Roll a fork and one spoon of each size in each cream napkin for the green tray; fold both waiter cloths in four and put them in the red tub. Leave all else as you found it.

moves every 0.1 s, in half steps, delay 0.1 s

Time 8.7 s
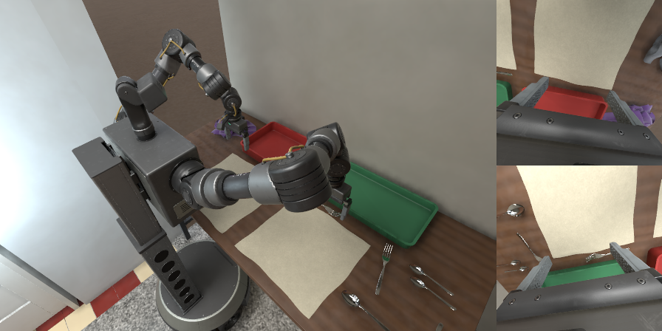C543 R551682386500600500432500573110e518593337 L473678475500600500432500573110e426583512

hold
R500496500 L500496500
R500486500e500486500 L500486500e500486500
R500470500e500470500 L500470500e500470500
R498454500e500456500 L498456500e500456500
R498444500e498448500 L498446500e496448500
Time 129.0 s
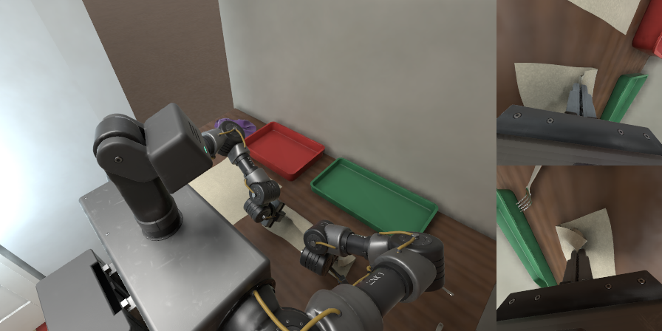C543 R559727365546578543443563447002e580641318 L517727413546578543557437553002e470641437

hold
R498504498
L500500500
hold
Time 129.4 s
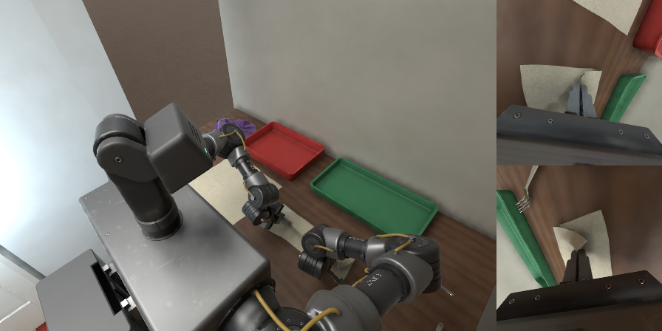C543 R558728364547577544444564448002e579643318 L516728413547577544556436552002e470643436

hold
hold
hold
hold
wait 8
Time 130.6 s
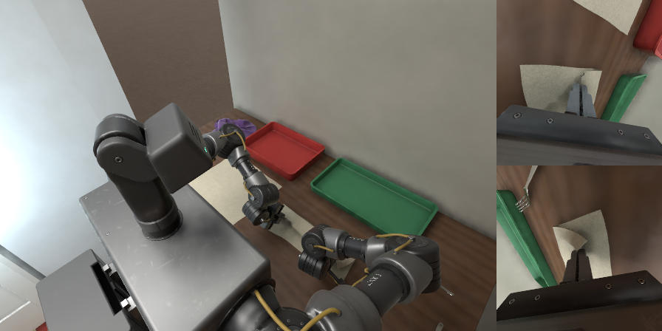C543 R558728364547577544444564448002e579644318 L516728413547577544556436552002e470643436

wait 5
R500498500500500500510 L500500500500500500510
R500498500498500500511 L500498500500500500511
R502498500
R502498502498500502503 L500496500498500500507
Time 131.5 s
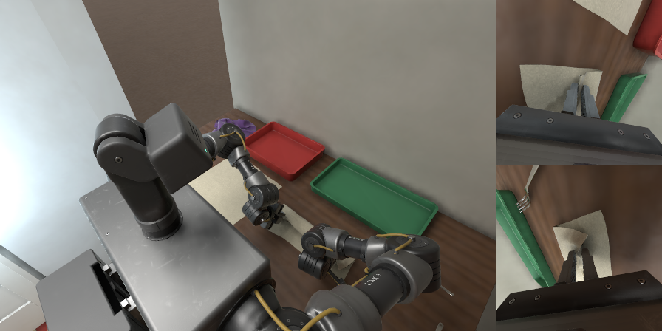C543 R558728364547577544444564448013e579643318 L516728413547577544556436552009e470643436

R500496502 L500496500
R500496500498500502500 L502496500498500502500
R498496498 L500498498498500502500
R498496498496500502505 L498496498496500502505
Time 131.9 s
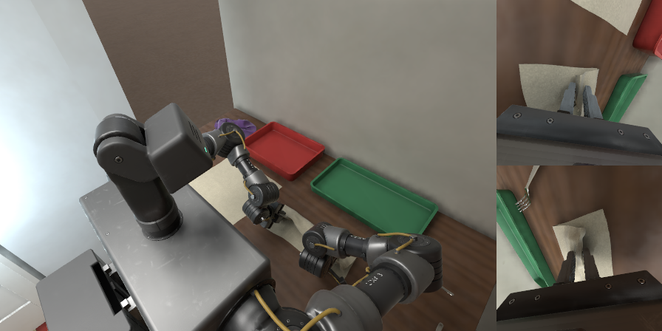C543 R559728364546578543443563447016e579642318 L516728413546577543557437553016e469642436

R496494496494500504500 L496492496494500504500
R494488494493500509503e508478501 L494488494491500509503
R491482491489500513500e511458507 L491482491487500513500
R491478491483500517503e515440511 L489478491483500517503e505454512
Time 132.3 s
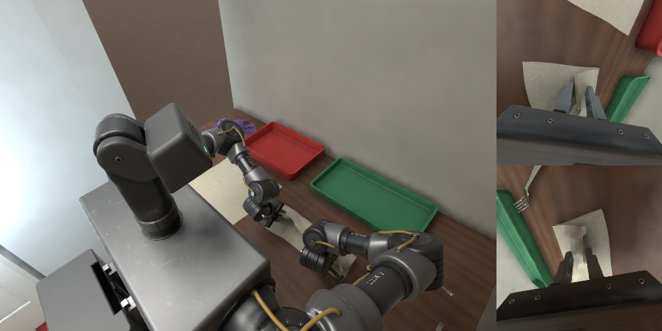C543 R558726364543581540441559445024e580641318 L515726412543581540559441556024e469640437

R496478494480500522500e518440503 L496476496482500521500e503446514
R502476502478500524503 L502478504480500524503e497448518
R513478513476500526500 L515478513478500526500
R522478522476500526503 L524478520474500526503
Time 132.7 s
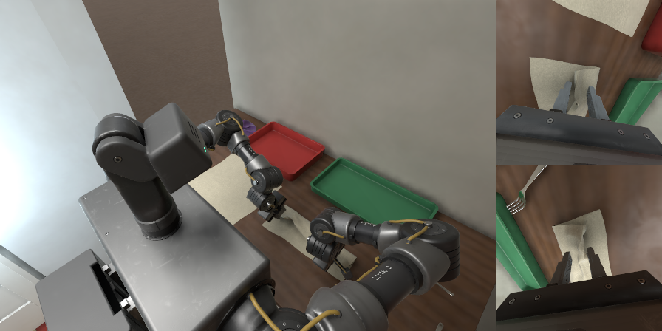C543 R557722363533589531435545439030e583630318 L515722412533589531565454561030e469632440

R528478528474500528500 L530476526472500528500
R528478528474500528503 L528478528474500528503
R530476530474500528500 L530478526474500528500
R528478526474500526500 L528478526474500526500
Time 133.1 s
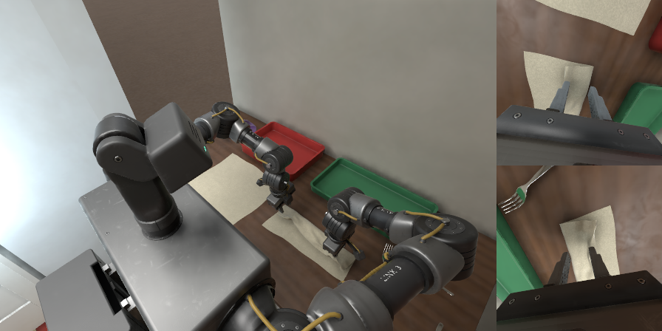C543 R562718368515598513429520433036e586624316 L520718417514598514571480567036e468625443

R524480522480500524500 L524480522478500522500
R515486517483500519500 L517486517483500517500
R509492509 L511492507491500509500
hold
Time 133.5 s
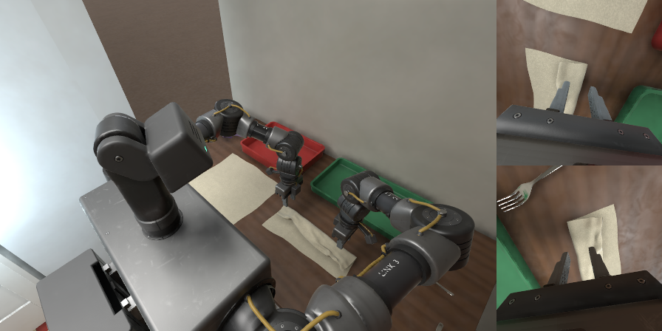C543 R566715372500600500427500431036e584620319 L524715420501600500573499568036e472621441

hold
hold
R500510500498500502500 L500510502498500502500
R502520502496500504497 L502520504496500504497
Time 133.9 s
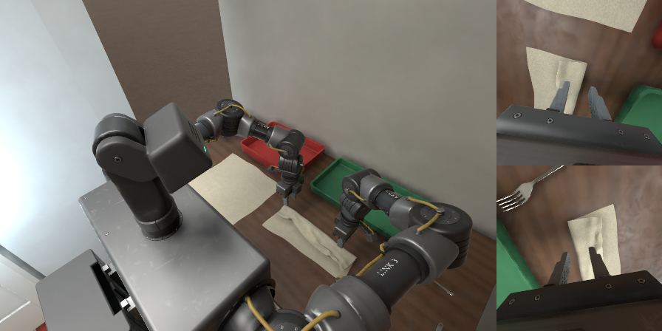C543 R567714372500600500427500431036e584620320 L525714421501600500573500568036e472621440

R504534504494500506500 L504534506495500508500
R506542504494500506500 L506540506495500508500
R504542504494500504500 L504540504496500506500
R502534502 L502534502
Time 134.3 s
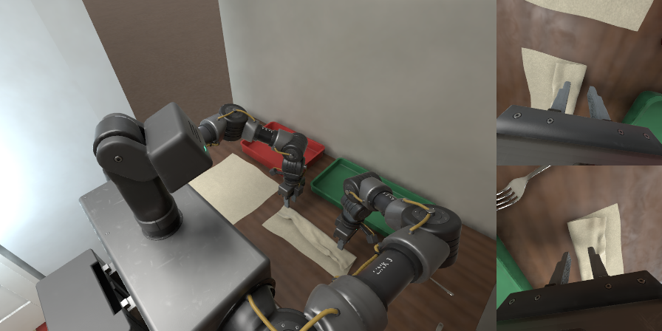C543 R568721373496600496427494431033e582623322 L525721422496600496573506568033e475624438

R500528500 L500528502500500500500
R500526498 L498526502
R500526500 L500526500
R500526500 L500524500500500500500
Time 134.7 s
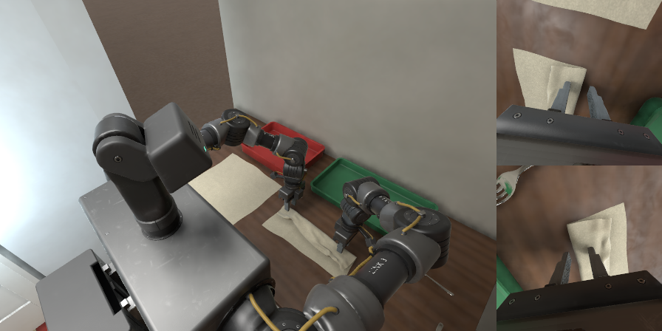C543 R568726373496600495427493432033e580628324 L525726422495600496573506568033e476628436

R500520500 L500522498
R500516500 L500516500
L500508500
hold
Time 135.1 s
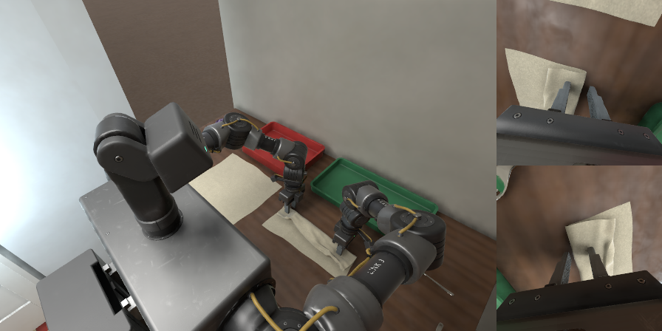C543 R568730373496600495427494432033e579630324 L526730422495600496573507568033e477631434

hold
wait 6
R500502500 L500502500
R498504500 L500504500
R498506500 L500506498
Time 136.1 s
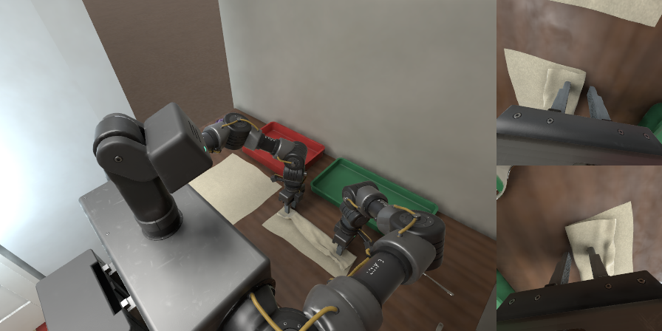C543 R568730373496600495427494432033e579631324 L526730422495600496573507568033e477632434

L500506498
R500504498 L498506498
R500506498 L498506500
L498506500
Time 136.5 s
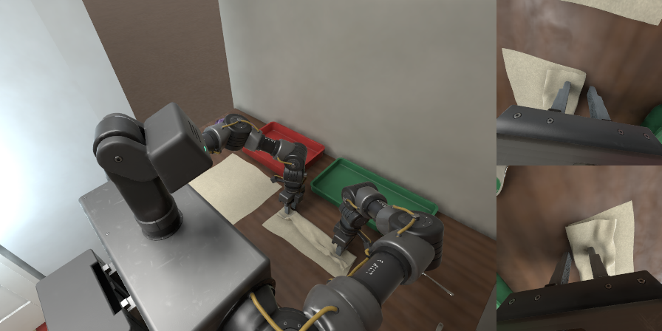C543 R567731373496600495427494432033e579631324 L525731422495600496573507568033e477632434

R500506500 L500506500
L500506500
R500506500500500500493 L498506500500500500493
R498506498 L498506498
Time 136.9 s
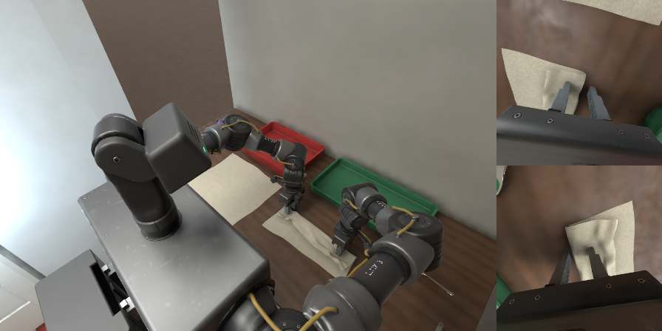C543 R567731373496600496427494432033e578632324 L525732422495600496573506568033e477633434

R498504496500500500493 L496506496502500500492
R496504496502500500500 L496506496502500498500
R498506496502502498492 L496506498504500498492
R496506494502500498500 L496506496502500498500
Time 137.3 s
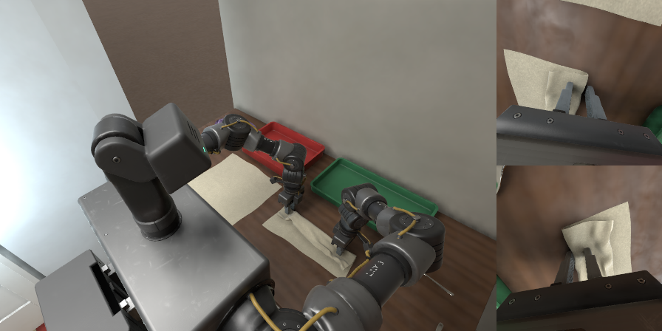C543 R567731372496600496427495432015e579632324 L525731421496600496573506568019e477633434

R496506494502500498495 L496506496502500498492
R496504494502500498500 L496506496502500498500
R498506496502500498496 L496506498504500498496
R496506494502500498500 L496506496504500498500
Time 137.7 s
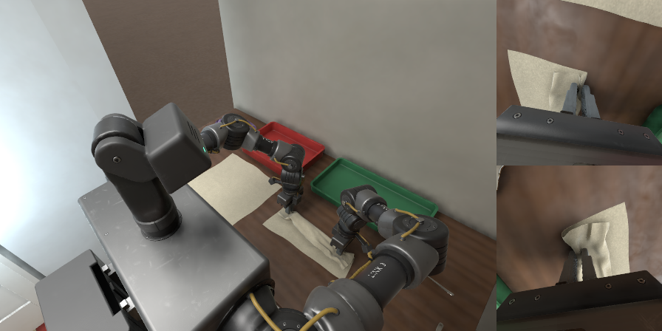C543 R566731372498600498427497432009e580632322 L524731420497600498573504568007e475633435

R496506494502500498500 L494506496502500498497
R496504494502500498500 L494506496502500498500
R496504494502500498497 L494506496502500498500
L496506496
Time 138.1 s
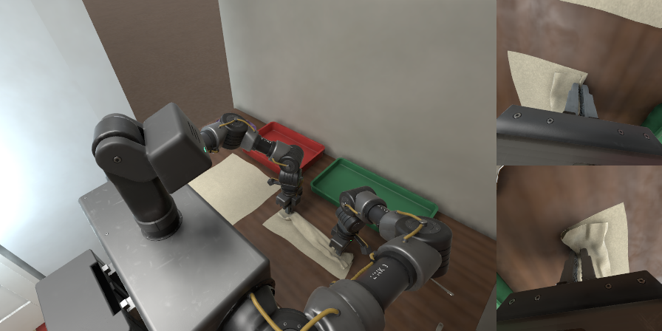C543 R565731371499600500427499432008e581632321 L523731420499600500573501568006e474633436

R498506496500500500497 L496506496500500498497
R498506496500500500500
R498506498500500500497
L498504500
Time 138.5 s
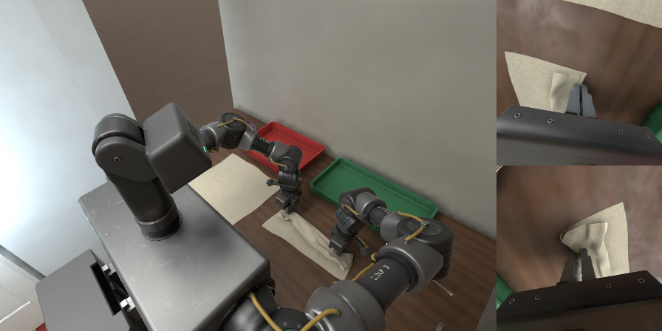C543 R565731371499600500427500432008e581632320 L523731419500600500573500568002e473633437

R500506498 L498504500500500502497
hold
hold
R500502498 L498502500502500500500
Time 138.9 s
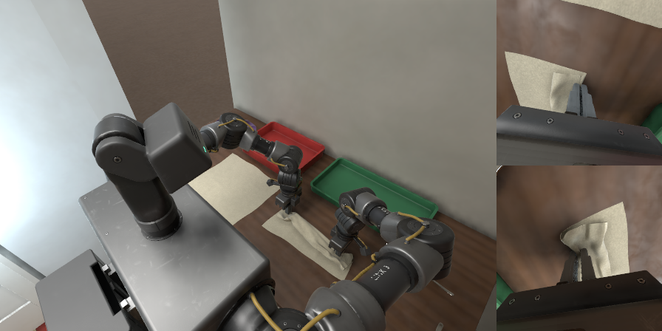C543 R565731371499600500427500432008e581632320 L523731419500600500573500568002e473633437

R498496496500500498500 L496496498502500498500
R498488494502500496500 L494488498504500496500
R498482494504498494500 L494480498504498496500
R495476492506498494497 L494476496506498494500
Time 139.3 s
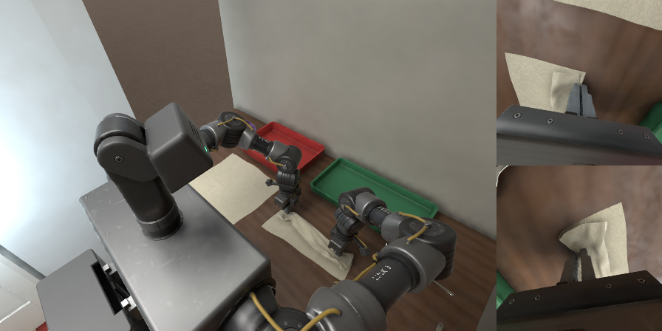C543 R565730370501600501427501432008e582631320 L522730419501600501573498568002e472632438

R493474492507498491500 L491474493507500491500
R491474489509500489500 L489476491511500489500
R489476489511500487500 L487476491513500489500
R487478487513500487500 L487478487513500487500
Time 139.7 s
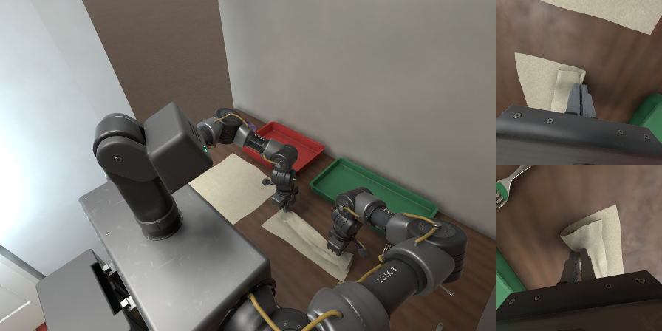C543 R564725368507600506428509432008e584629317 L521725418507600507572490569002e469630441

R485482487515500485500 L485482485515500485500
R485488485517500483500 L483488483517500483500
R483492483519500481500 L481494481519500481500
R483498481519500481500 L479498482519500481500
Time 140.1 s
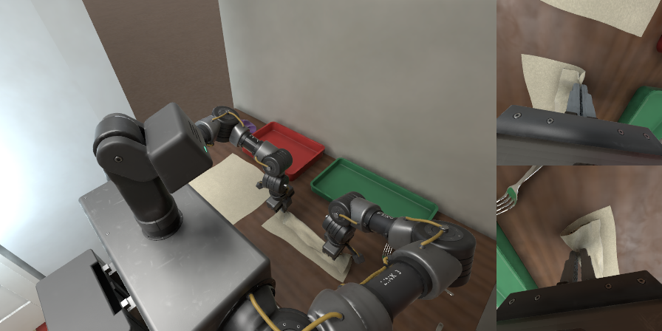C543 R561722366517597516429524433008e586628315 L518722415517597517571476567002e467629442

R481502481519500481497 L478502480519500481500
R481508481517500481500 L481508481519500483500
R481514483517500481500 L483512481519500483500
R485518483515500483500e480526524 L483516483517500483500e519524481
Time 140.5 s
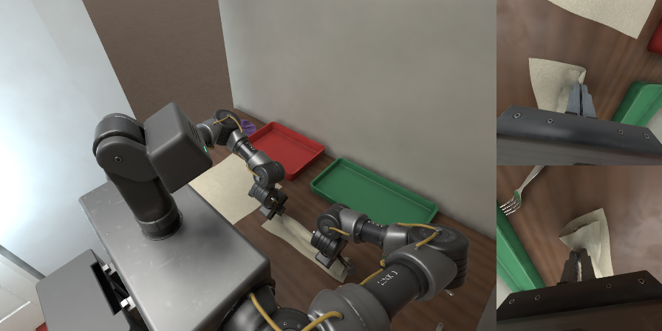C543 R558722363528593526433538437008e585631315 L514722412527592527567462564002e467632441

R485518485515500485500 L483518485515500483500e526516476
R487518487513500485500 L485520487513500487500e530514474
R487520489511500487500 L489520489511500489500e530514472
R491516493507500491497 L491516491508500493500e520514478
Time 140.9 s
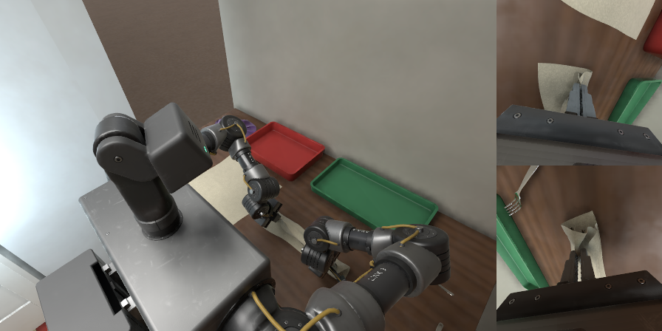C543 R555726360538585536438552442007e581636319 L511726409538585536562448559002e472635437

R494512494504500496500e487508515 L494512494506500496500e513512485
R498506498502500498500e493498513 Le506508494
hold
hold
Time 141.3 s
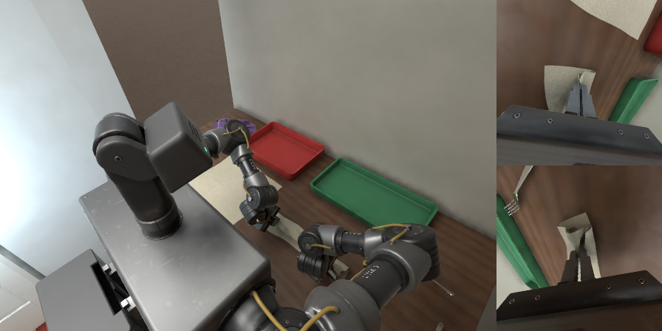C543 R553728359540583538439556443006e578638322 L510728408540583539560444557002e475638434

hold
hold
hold
R500496498 L498498498
R500494496 L496496496
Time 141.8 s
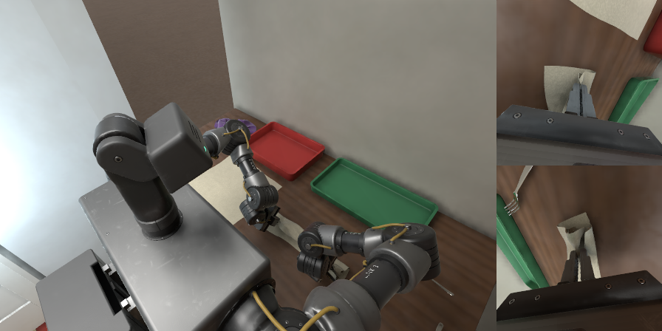C543 R554728359540583538439556443006e578638322 L510728408540583539560444557002e475638434

R498490494498500500500e497486512 L491492493498500500500e510488495
R496488494e493480519 L489488491498500502500e518482495
R491488493496500502500e492476523 L485490487496500502500e519478491
R489494493e493480519 L483494485496500504500e523482486
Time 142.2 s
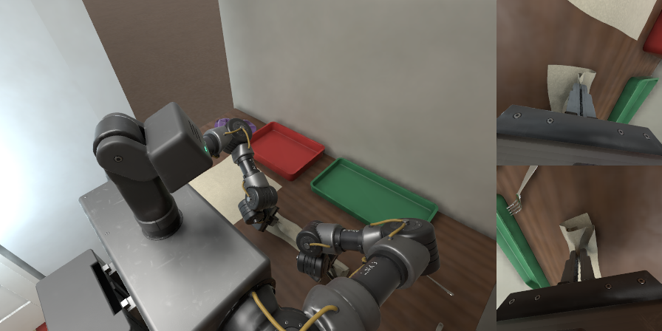C543 R553726358540584537439555443006e577636324 L509726407540584538561445557002e476636433

R489500491496500504500e497486510 L483500483496500504500e521486486
R489506491496500504500 L483506483496500504500e519490485
R491510491496500504500 L483512483496500504500e517494487
R493512492496500504500 L485512487e515496487
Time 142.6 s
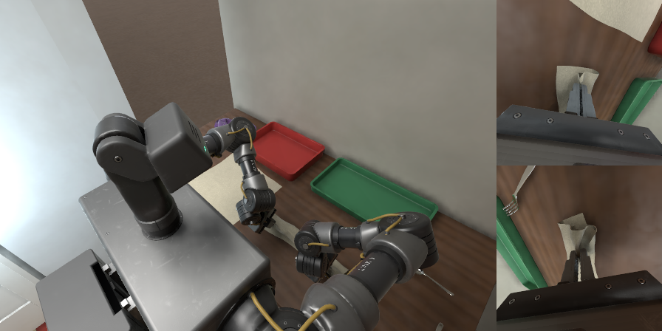C543 R551726357538585536438552442006e577634326 L506726404538585536562448558002e480633431

R496512494 L489510491498500504500e507502491
R496508496 L493508492498500502500e502504496
L498506496e500502500
R498502498 L498502498
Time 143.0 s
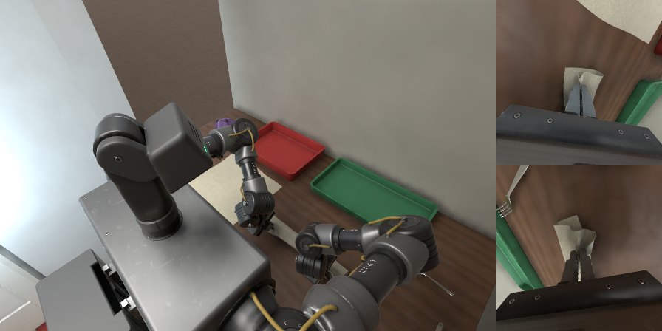C543 R550728356537586535437550441006e577635325 L504728402536587534563450559002e482633429

hold
hold
hold
hold
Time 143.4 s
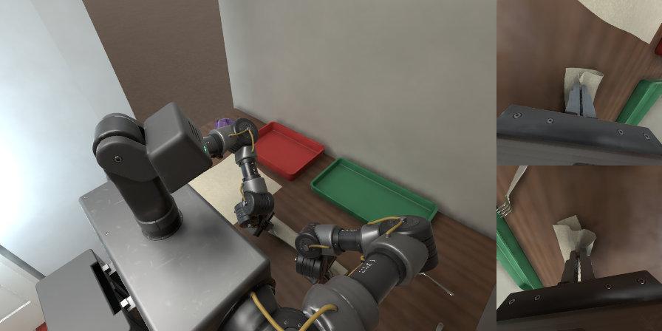C543 R550728356537586535437550441006e577635325 L503729402536587534563450559002e482633429

R500498502500500500506 L500500500500500500510
R500498502498500500511 L500498500500500500514
hold
R502498500500500500503 L500496502500500500517
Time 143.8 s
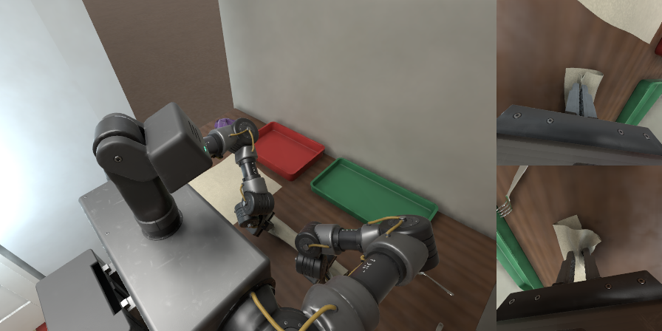C543 R550728356537586534437550441017e577635325 L503729402536587534563450559004e482633429

R502496500500502502500 L500496502
L500494500
R498496498
R496496498498500502504 L498496496498500502503
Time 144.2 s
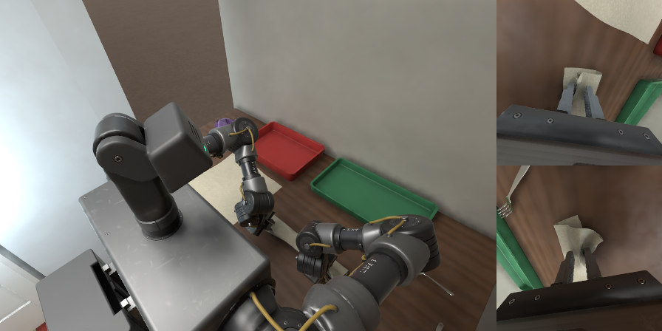C543 R550728356536587534436549441020e577634325 L503728402536587534563450559021e482633429

R494490496494500504500 L496492496494500506500
R494486494493500509500 L494486494491500509500
R491478493489500513500 L491480493489500511500
R493476492487500515515 L493476492487500513516
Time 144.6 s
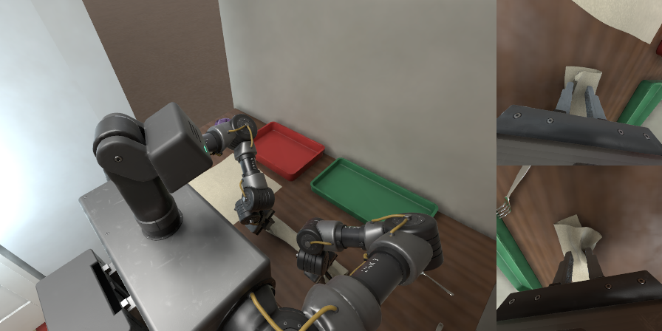C543 R549726355533589531435545439024e578633325 L503726401533589531565455561024e481630431

R496472496483500517500 L498472494483500517500
R498472502481500519517 L506470500482500521517
R503470514478500522500 L519470507480500524500
R508470523476500526517 L529470510476500526516
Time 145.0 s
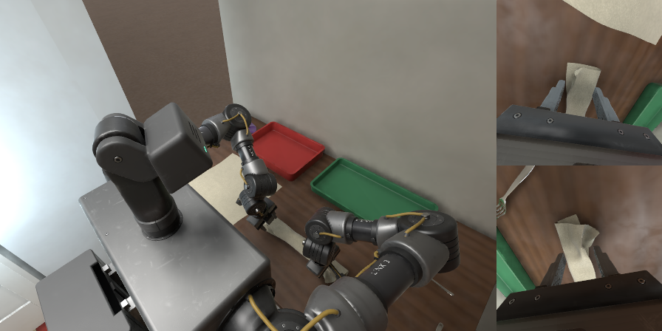C543 R548721355522595521430531435055e582626321 L503721400522595522569469565055e477624436

R512470527474500528500 L537470513474500526500
R512470529476500528500 L539470513474500526500
R508474523480500524500 L533474512478500522500
R505480518485500517500 L523480508483500517500
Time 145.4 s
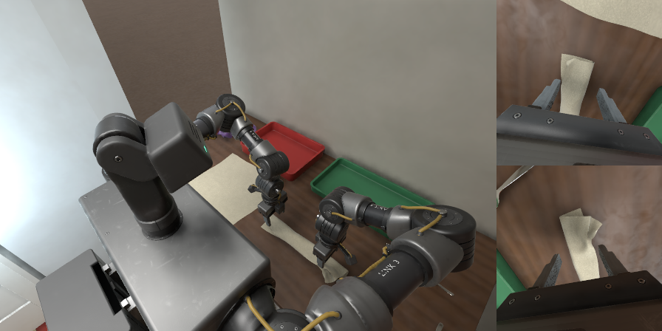C543 R551715360506600505427507432070e585620318 L509715403506600506573492568070e473617440

R503490508 L512490503
R502496504496500504500
hold
L498498498500500500500
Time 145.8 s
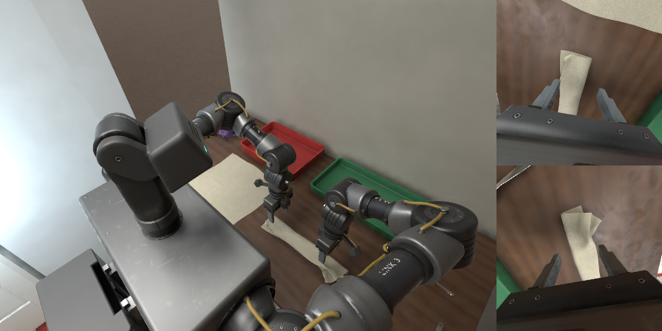C543 R551713361500600500427500432070e585618319 L512713403500600500573500568070e474615440

hold
R498504498500500498507 L498504500500500500508
R498512496 L494512502
R495524492500500500514 L486524503500500500515
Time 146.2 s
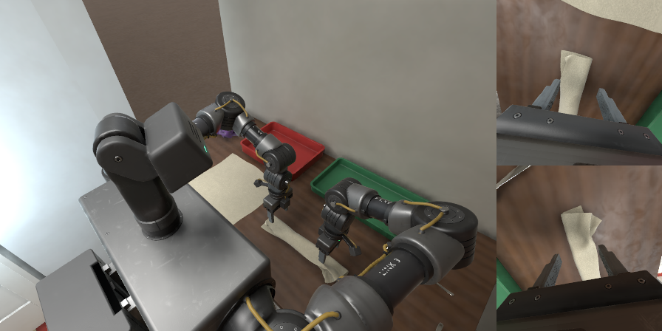C543 R551714361500600500427500432075e585618319 L511714403500600500573500568070e473615440

R497534490500500500500e498518500 L480534503e492516505
R495540490 L478540504e490524505
R495538492 L482538503e490524505
R495534492 L486534503
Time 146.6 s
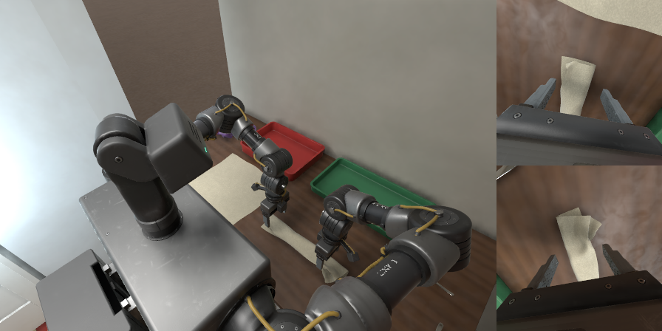C543 R550720360500600499427500432084e584621319 L508720404500600500573500568085e472618441

R498530496 L492530501
R500526498 L498526500
R500526500 L500526500
R500524500 L500524500
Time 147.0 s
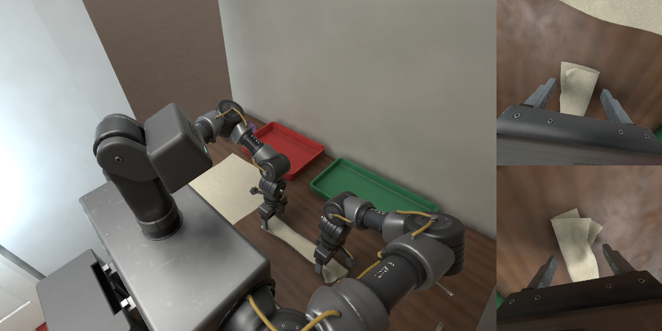C543 R550726359500600499427500432084e584625319 L507726404500600500573500568085e471623441

R500524500 L500524500
R500522500 L500522500
R500518500 L500518500
R500512500 L500512500
